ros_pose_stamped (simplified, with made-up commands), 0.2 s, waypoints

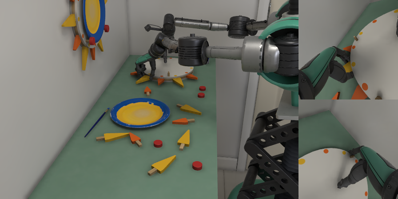R 681 -278 36, -9 16 -98, 48 -86 -18, 96, tips 16 -12 123, 24 106 124, 6 107 125, -10 40 66, -21 39 60. L 679 -66 21, 2 0 -100, -99 11 -2, 31, tips 15 -21 124, 23 -67 125, 6 -67 125, -10 -43 56, -22 -42 50. Base. Camera 18 1131 603, 42 -78 -46, -89 -46 -3
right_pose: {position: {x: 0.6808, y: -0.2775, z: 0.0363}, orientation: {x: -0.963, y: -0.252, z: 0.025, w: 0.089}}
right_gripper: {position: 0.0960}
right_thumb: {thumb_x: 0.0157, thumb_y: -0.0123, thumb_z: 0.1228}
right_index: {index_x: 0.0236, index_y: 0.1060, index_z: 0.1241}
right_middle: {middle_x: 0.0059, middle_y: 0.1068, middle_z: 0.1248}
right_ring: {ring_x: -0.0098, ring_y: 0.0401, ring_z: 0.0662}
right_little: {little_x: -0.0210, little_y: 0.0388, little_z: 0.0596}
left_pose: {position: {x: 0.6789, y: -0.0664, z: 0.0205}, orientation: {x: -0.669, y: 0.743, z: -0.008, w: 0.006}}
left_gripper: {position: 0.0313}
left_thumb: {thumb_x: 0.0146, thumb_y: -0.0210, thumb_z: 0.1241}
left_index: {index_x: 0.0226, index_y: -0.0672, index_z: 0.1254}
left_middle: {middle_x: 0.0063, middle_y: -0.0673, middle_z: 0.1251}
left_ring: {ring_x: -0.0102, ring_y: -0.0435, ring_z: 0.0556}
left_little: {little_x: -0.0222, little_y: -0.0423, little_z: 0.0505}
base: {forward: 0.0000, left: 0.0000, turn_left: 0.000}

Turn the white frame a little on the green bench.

right_pose: {position: {x: 0.6809, y: -0.2739, z: 0.0347}, orientation: {x: -0.962, y: -0.256, z: 0.027, w: 0.093}}
right_thumb: {thumb_x: 0.0155, thumb_y: -0.0127, thumb_z: 0.1235}
right_index: {index_x: 0.0246, index_y: 0.1051, index_z: 0.1237}
right_middle: {middle_x: 0.0061, middle_y: 0.1055, middle_z: 0.1253}
right_ring: {ring_x: -0.0099, ring_y: 0.0402, ring_z: 0.0654}
right_little: {little_x: -0.0211, little_y: 0.0393, little_z: 0.0592}
left_pose: {position: {x: 0.6790, y: -0.0690, z: 0.0198}, orientation: {x: -0.671, y: 0.741, z: -0.009, w: 0.005}}
left_gripper: {position: 0.0163}
left_thumb: {thumb_x: 0.0262, thumb_y: -0.0548, thumb_z: 0.1129}
left_index: {index_x: 0.0211, index_y: -0.0536, index_z: 0.1213}
left_middle: {middle_x: 0.0062, middle_y: -0.0556, middle_z: 0.1206}
left_ring: {ring_x: -0.0104, ring_y: -0.0428, ring_z: 0.0559}
left_little: {little_x: -0.0216, little_y: -0.0418, little_z: 0.0508}
base: {forward: 0.0000, left: -0.0001, turn_left: 0.000}
